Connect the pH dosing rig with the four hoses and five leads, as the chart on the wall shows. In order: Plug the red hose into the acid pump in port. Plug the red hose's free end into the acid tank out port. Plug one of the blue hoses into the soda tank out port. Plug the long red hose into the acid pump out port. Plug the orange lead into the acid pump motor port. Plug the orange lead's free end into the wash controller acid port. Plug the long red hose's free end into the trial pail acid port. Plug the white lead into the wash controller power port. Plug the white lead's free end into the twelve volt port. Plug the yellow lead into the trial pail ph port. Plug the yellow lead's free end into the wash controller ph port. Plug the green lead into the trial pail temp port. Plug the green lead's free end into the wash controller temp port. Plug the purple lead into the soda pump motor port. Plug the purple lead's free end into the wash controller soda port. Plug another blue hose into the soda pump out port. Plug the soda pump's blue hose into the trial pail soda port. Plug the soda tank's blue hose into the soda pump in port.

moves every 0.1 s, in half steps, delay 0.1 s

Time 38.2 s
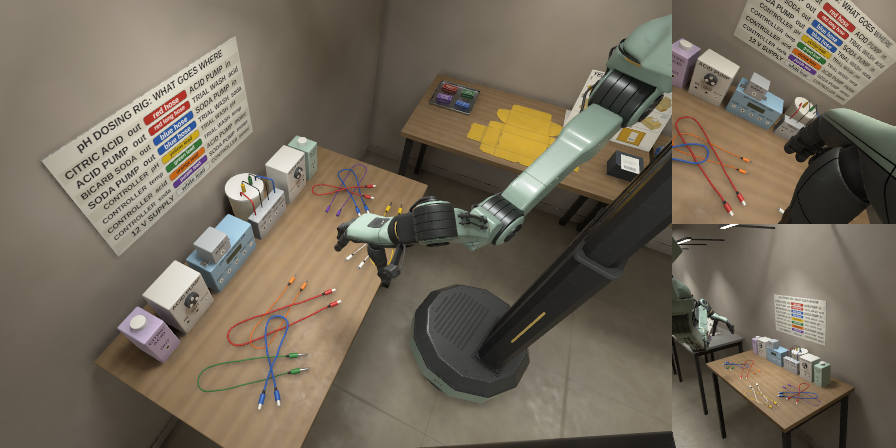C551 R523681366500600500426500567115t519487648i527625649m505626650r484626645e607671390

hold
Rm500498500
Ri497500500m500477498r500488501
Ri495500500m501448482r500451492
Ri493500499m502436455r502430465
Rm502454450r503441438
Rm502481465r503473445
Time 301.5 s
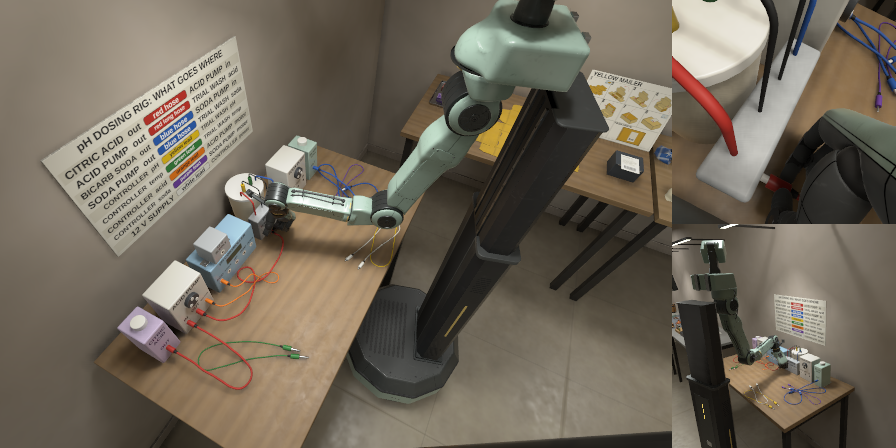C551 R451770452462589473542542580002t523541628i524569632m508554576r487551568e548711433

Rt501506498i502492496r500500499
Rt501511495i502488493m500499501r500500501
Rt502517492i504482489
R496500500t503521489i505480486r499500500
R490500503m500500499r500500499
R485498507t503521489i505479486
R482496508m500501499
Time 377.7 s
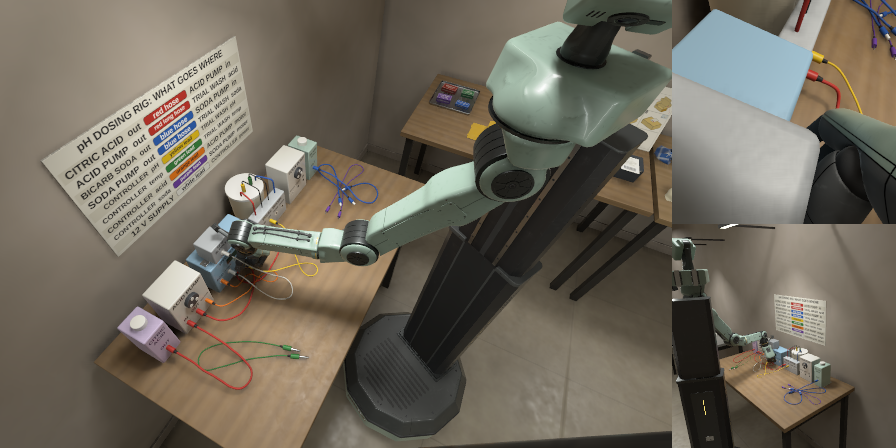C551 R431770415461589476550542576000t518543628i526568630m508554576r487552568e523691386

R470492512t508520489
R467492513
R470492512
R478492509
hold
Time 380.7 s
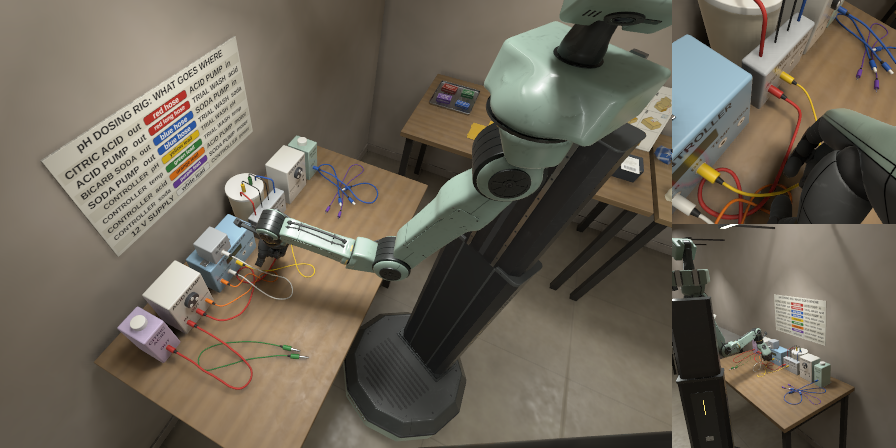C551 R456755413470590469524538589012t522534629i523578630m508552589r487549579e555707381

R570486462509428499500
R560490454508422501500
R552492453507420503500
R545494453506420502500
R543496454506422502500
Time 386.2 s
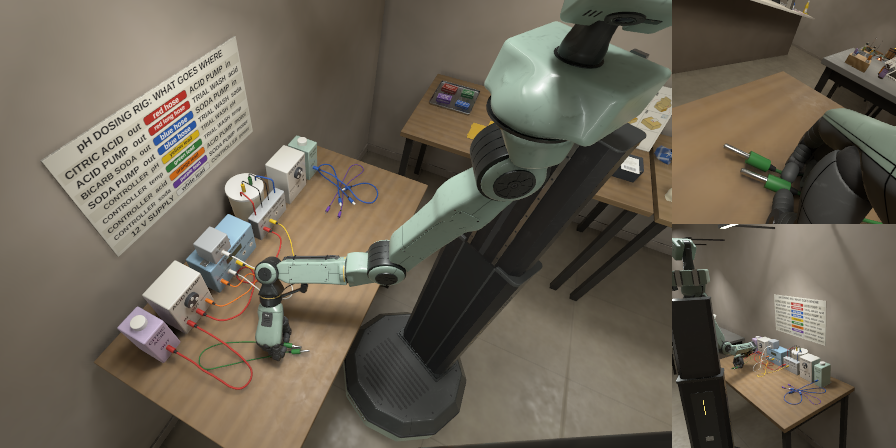C551 R471781350522597490477495403001t523540627i525568630m508552586r487549576e542702378

Rt501512495i502488494m500500496r500500497
R500504500m500500496r500500497
Rm500500496r500501497
hold
Rt501513495m500501497r500501497
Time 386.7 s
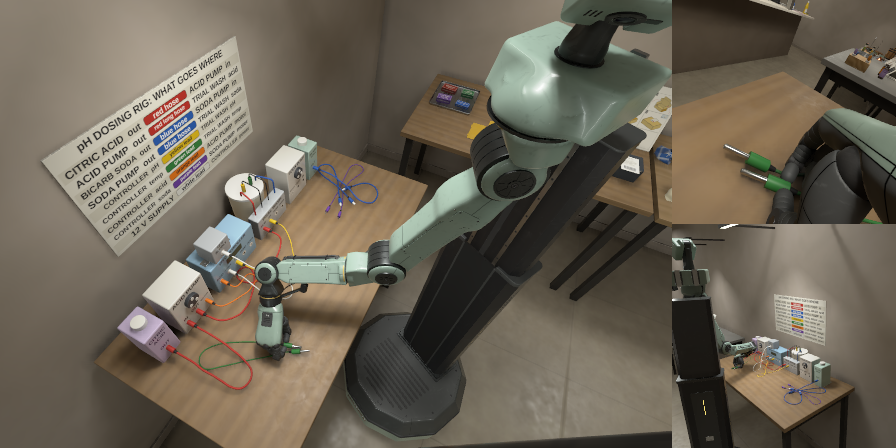C551 R471781350522597490477495403000t523541627i525567630m508553579r487549571e542702378

hold
R504496501500502500500t501511496i502489495m500501498r500501498
R509482503500506500500r500502498
R518468509503512499500t501509496i502490495
R529458515505518498500t501508497i502492496
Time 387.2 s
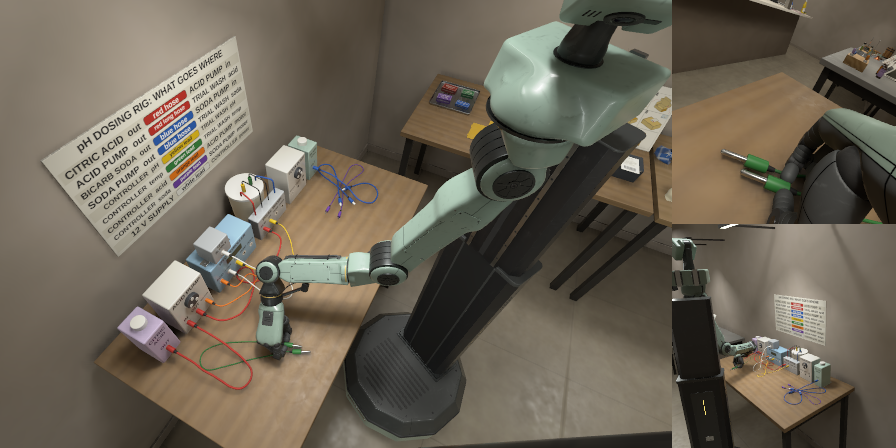C551 R472779351522597489473495404001t522541628i525568631m508554576r487552567e547705378

R540452519505524498500i502491496
R545448523505530498500t501509496
R548448526506534496500t501510496i501490495
R549448529507536494500
R550444544505546491500
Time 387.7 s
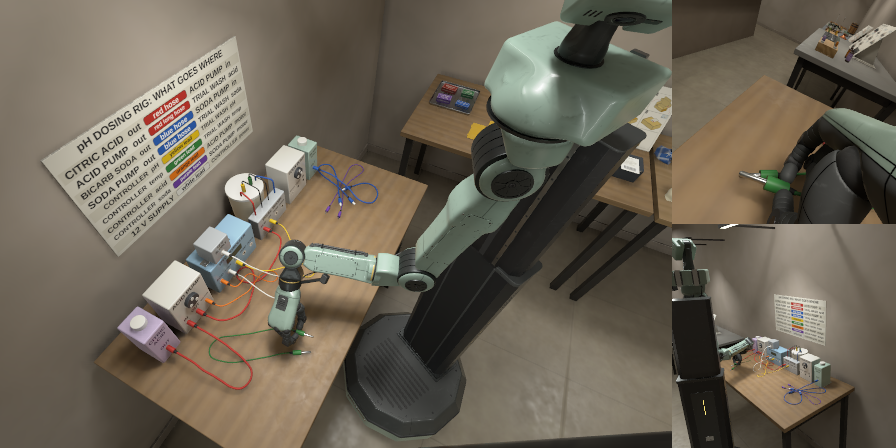C551 R482766356521597489451500413001t522540628i525567631m508554576r487552567e565709377

R551438558505556491500
R545438574504566489500
R536440592501578485500
R527444604499584485500
R522448606497584484500
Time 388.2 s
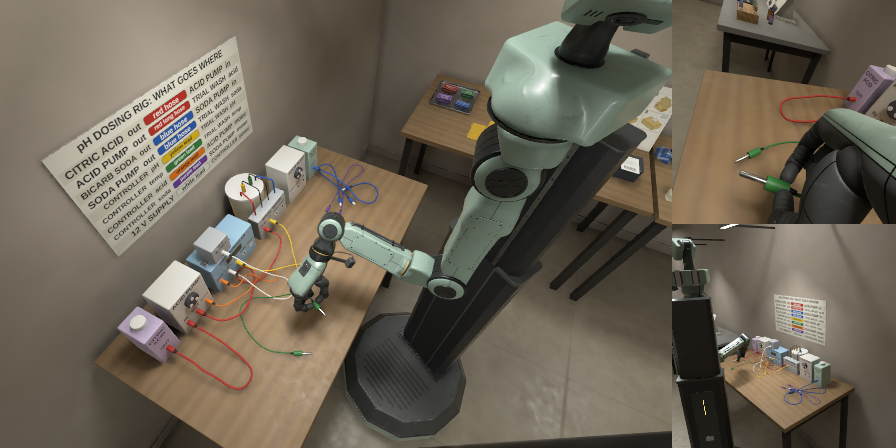C551 R494750374520596480412509454001t522540629i524567631m508554576r487552567e585711373

R520450608497584486500
R518454607496584488500
R514466606494584487500
R506484605494584487500
R495504605494586487500
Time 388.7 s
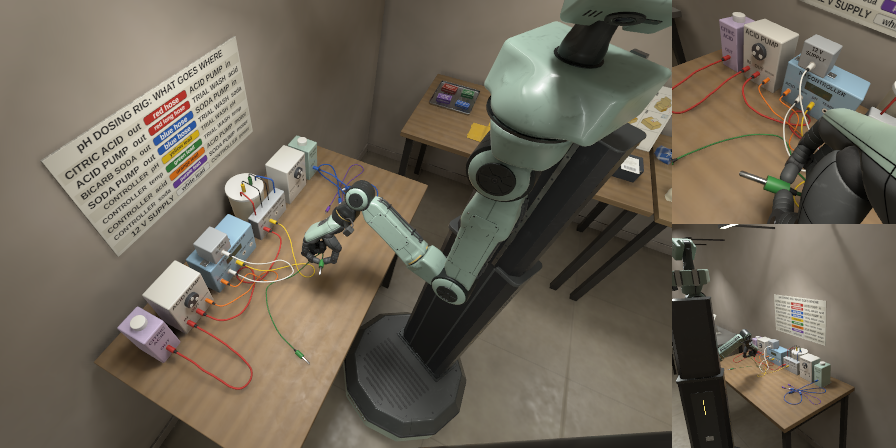C551 R499737402507592462407520530001t522540629i524567631m508554576r487552567e588711370

R489522605494586487500
R484530605494584487500
R482532604493584489500
R479538603493584491500
R472546598493584491500
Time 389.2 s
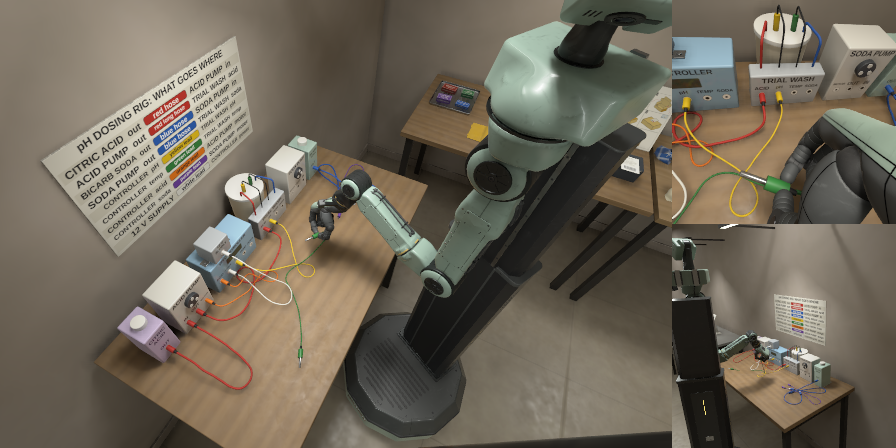C551 R495742430484589457459533585001t522540629i524567631m508554576r487552567e581711376

R462552590494580493500
R455560581496574494500
R450566571496566494500
R450564560496558494500
R455560552498548495500
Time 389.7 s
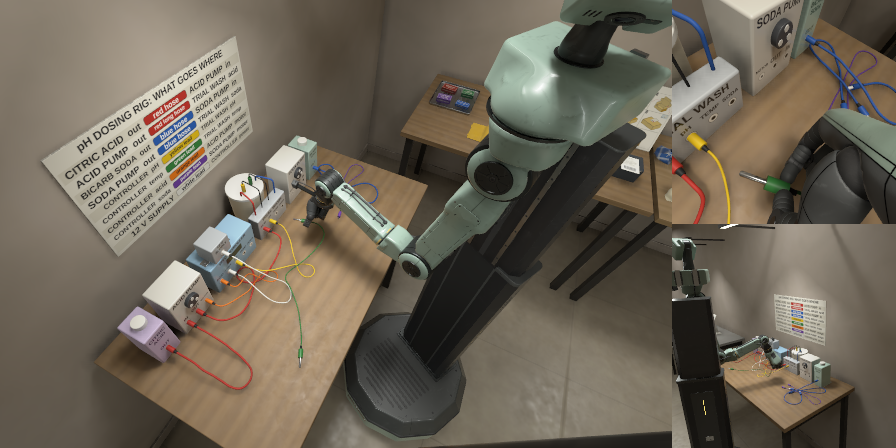C551 R483757454463588470526541587001t522540629i524567631m508554576r487552567e566708389

R464552538499532497500
R474542524500516500500
R485522511500508500500
hold
Rt501508497i502492496
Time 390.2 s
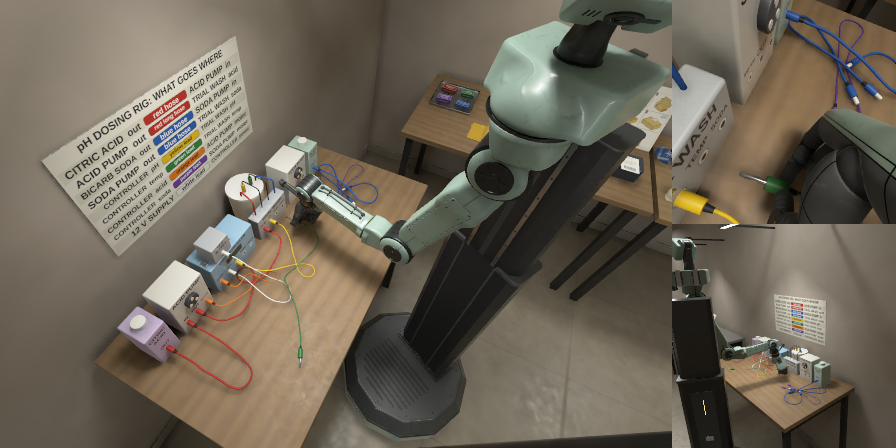C551 R474770464458588478549543576001t522540629i524567631m508554576r487552567e554704397

Rt501505498i501494497
R495500502t501504498i501495497
R478502513499502497500r500499501
R463502520498504495500m500500501
R463500520t500506498
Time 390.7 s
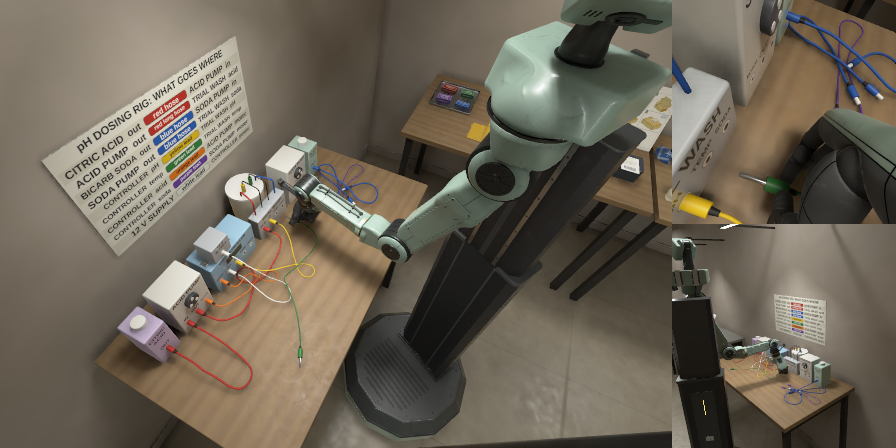C551 R472770465458588478550543575002t522540629i525567631m508554576r487552567e552703399

R474500514i501494497
Ri501495497m500500499
R500498500t501505498i501495498
Rm499500500
Rm500500501
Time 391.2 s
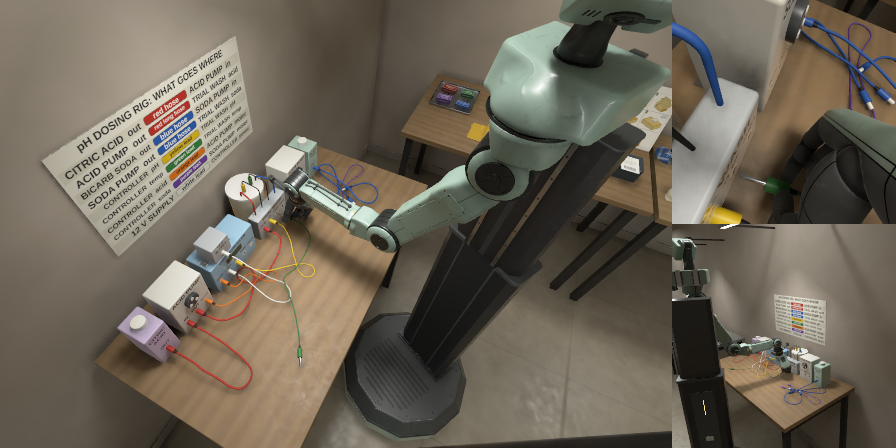C551 R467770468459589478551542575002t521540629i525568631m508554576r487551568e546699403

R497500501
R497500503
R493500506
R488498508
R484498509
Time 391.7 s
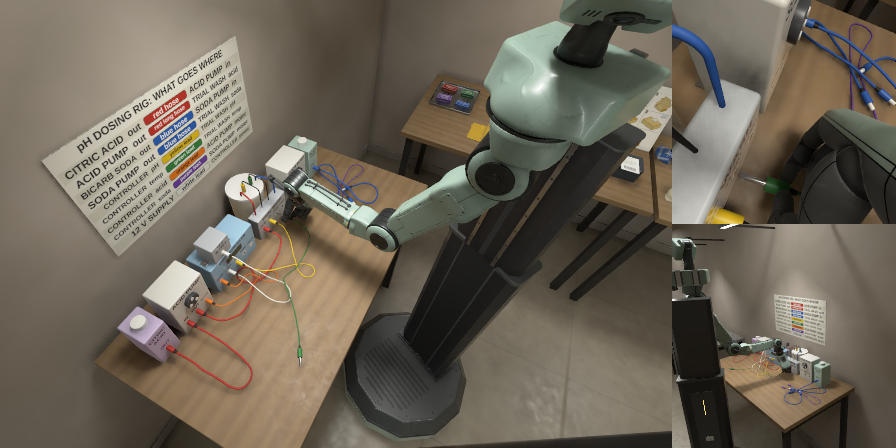C551 R466770468459589478551542575002t522540629i525568631m508554577r487551568e545699403

hold
hold
hold
hold
hold
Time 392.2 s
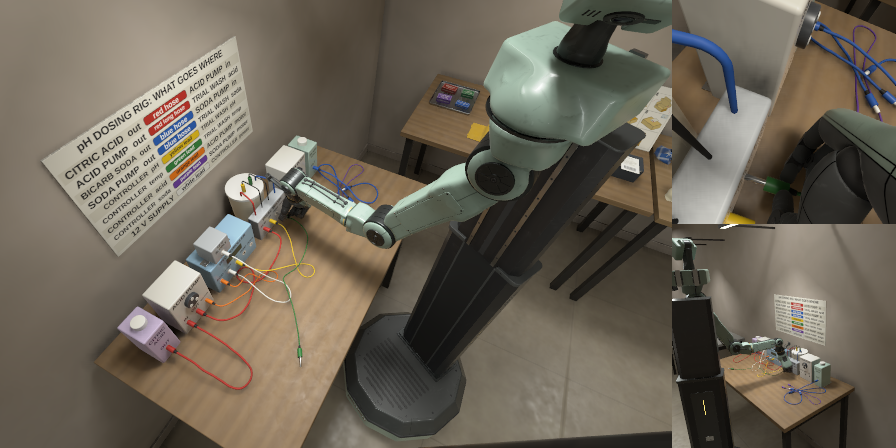C551 R464770470459589478551542575002t522540629i525568631m508554577r487551568e543697405

hold
R495500502t500508497i501492496m500500501r500500501
R490500505t501511496i502489494
R487500506m500500499
R487500506r500500499
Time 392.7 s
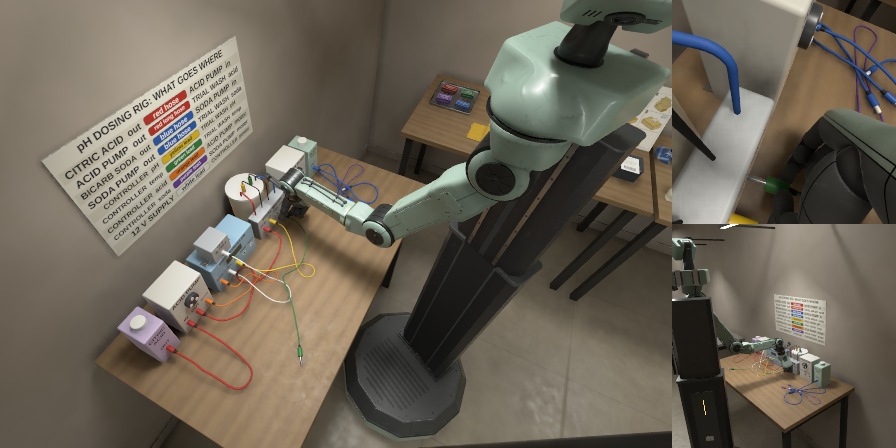C551 R462770470459589478552542575001t521541629i524567631m508554578r487551569e541696406

R486498508t502513494i503487492
R484498509t502515493i503485491
R485498507t503517492i503483490
R482496508t505519490i502482488
R481496510500500500500t506521489i503480487
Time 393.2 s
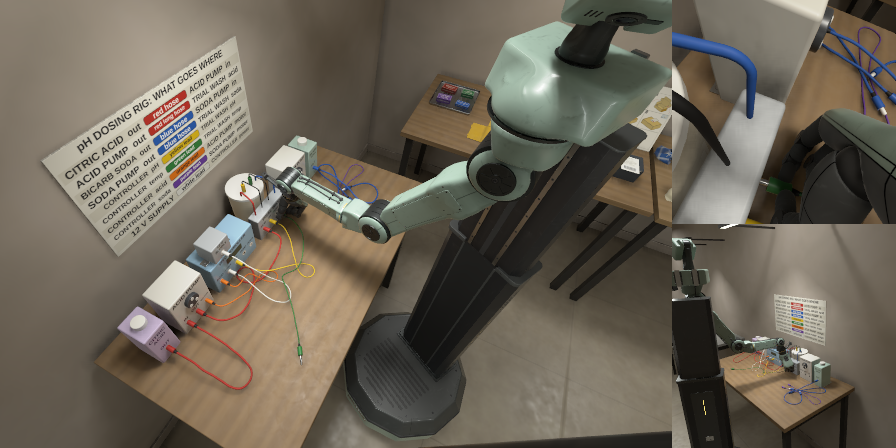C551 R460770471459589478552542574000t519541628i526567631m508554576r487551568e539695407

R479496509i505479486
R477494511
R477494511
R479492509
R478490509
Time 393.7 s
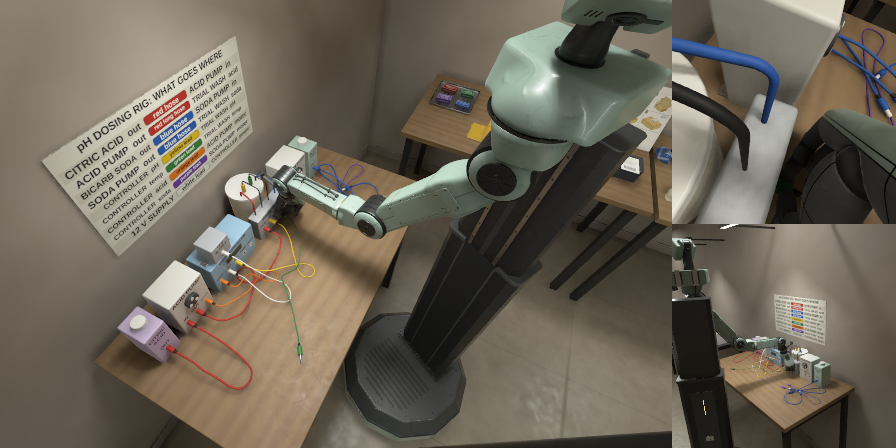C551 R457770473460589478552542574000t518542628i524567631m508554576r487551568e535692409

hold
hold
R492496505t506516492i504483490
R504498500t502506498i501494497
R506500500t500499500i500501500
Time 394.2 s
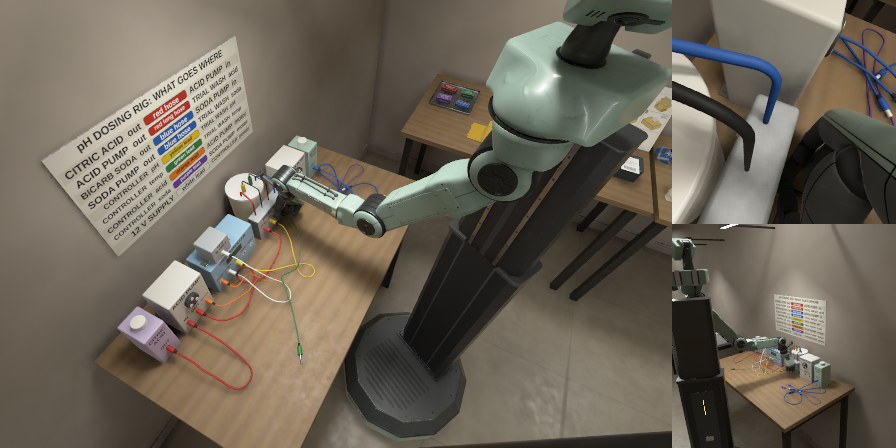C551 R457770473459589478552542574000t518542628i524568632m508554576r487551568e535692409

R504500500
Ri500501500
Rt500500499i500501500
Rt500497499i500503499
Rt501493501i499509499m500499504r500499503
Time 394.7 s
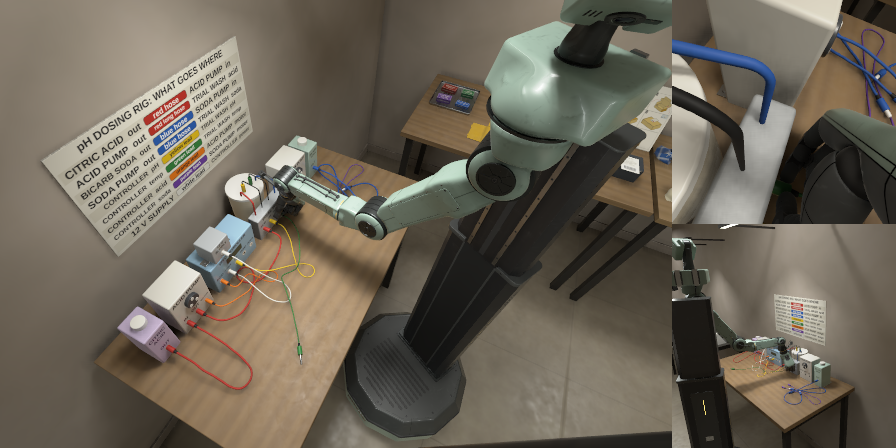C551 R458770472459589478552542574002t518540629i524570632m508554576r487551568e537693409

Rt503490501i499509499m500499508r500499506
Rt503495500m500498509r500499506
Rt503500500i500501500m499500507r500499507
Rt502503500m499500505r500499506
Rm500501504
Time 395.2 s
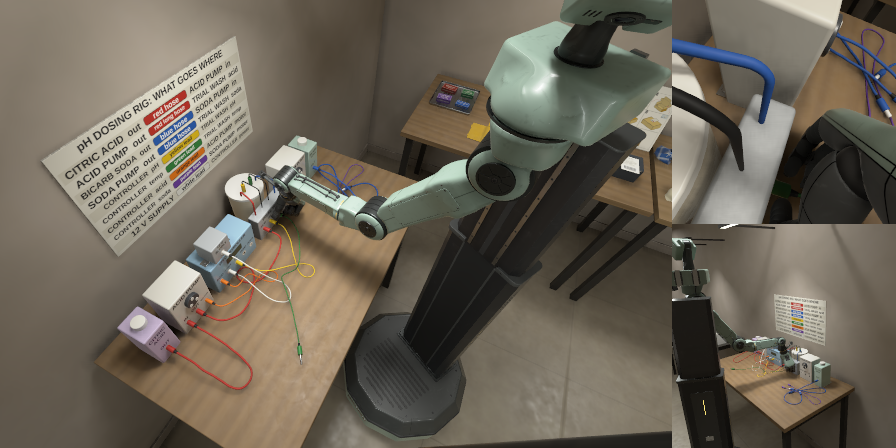C551 R458770472459589478552542574014t521532629i523579631m508552586r487550575e537693409

Rr500499502
Rm500500501
R502498501r500500501
R511488500
R522476499
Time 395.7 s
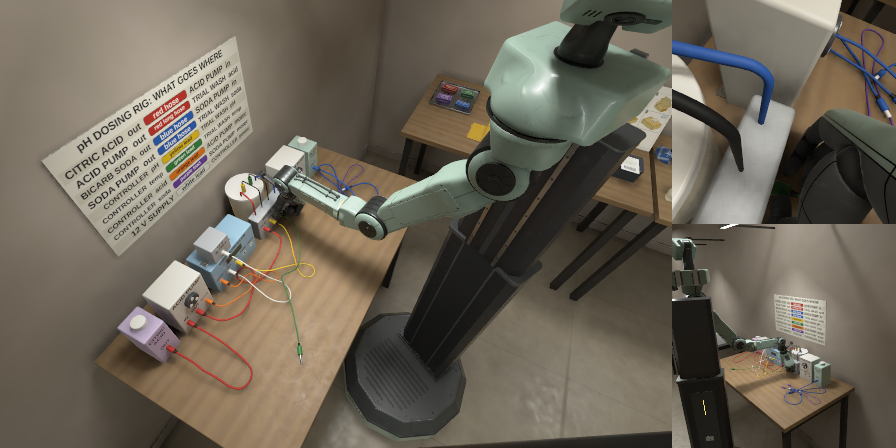C551 R458769473459589478552542574011t522534629i523578631m508552589r487548579e537693409

R533468497
R542464490500496500500
R548466469503486499500
R551470449503476497500
R552472430506468496500
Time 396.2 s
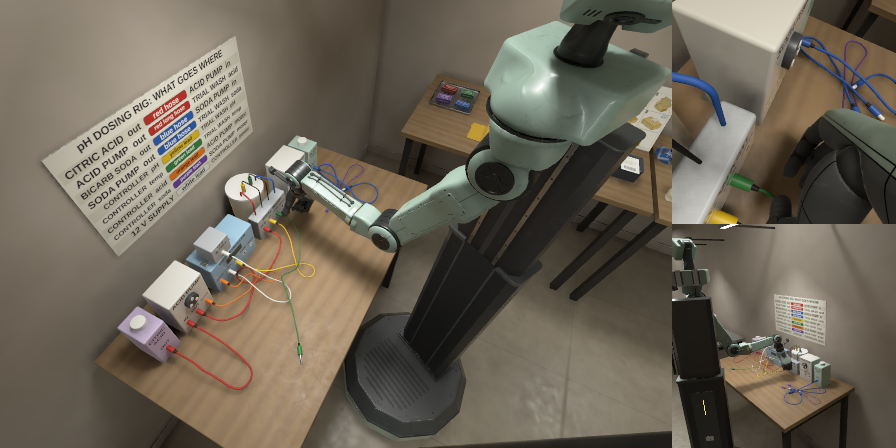C551 R469760468461589477547541578011t522534629i524578631m508552589r487549580e546700403

R550474416508460496500
R548476405508450496500
R541480391508442496500
R531488382506438496500
R520494377506434496500
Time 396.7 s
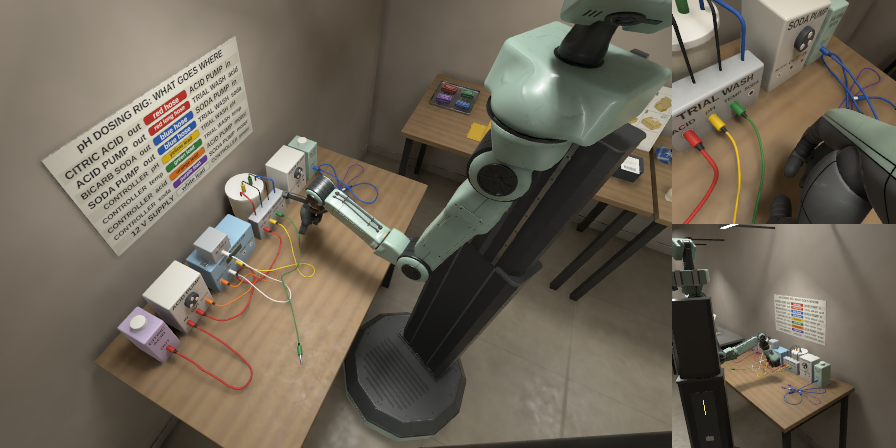C551 R484753439479593469503532595011t522534629i524578631m508552589r487549580e570710382

R512496376505432498500
R508498375504430500500
R508500377506430502500
R506502376506430502500
R502508375504428501500
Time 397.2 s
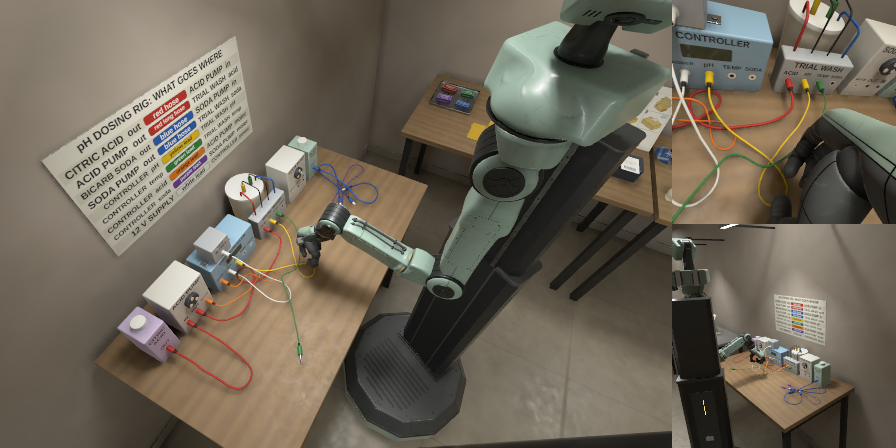C551 R488753405500595470445525579011t522534629i524578631m508552589r487549580e587711373

R496520375502424501500
R486532377502422501500
R480542382504422501500
R475548388502426501500
R476548397502436501500
